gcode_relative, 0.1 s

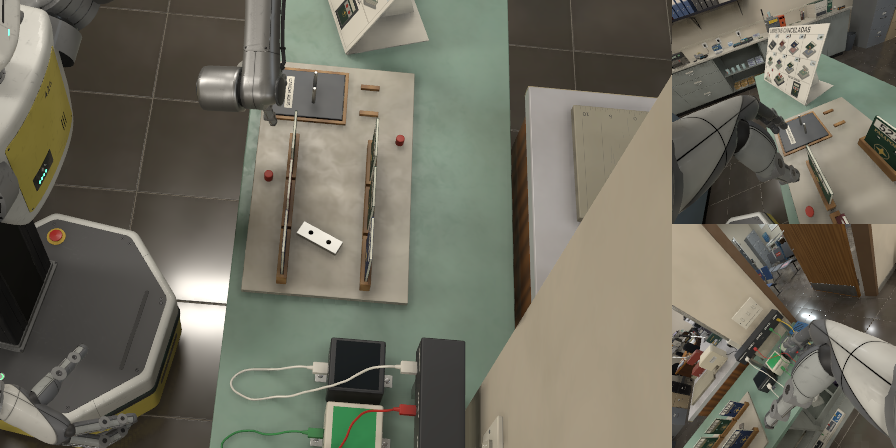R 388 -430 373, 53 76 -37, 72 -64 -26, 104, tips 9 -10 133, 25 112 135, 7 113 135, -11 113 131. L 478 232 188, 33 6 -94, 16 -99 -1, 70, tips 12 -13 136, 25 -99 138, 7 -100 136, -10 -44 69. Base. Camera 719 -833 1799, -4 46 -89, 97 22 7

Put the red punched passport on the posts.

T1 G91 G1 X0.0 Y-0.3 Z-0.1
T2 G91 G1 X4.1 Y-14.5 Z-4.4 A0.7 B-3.7 C0.0 S96.2
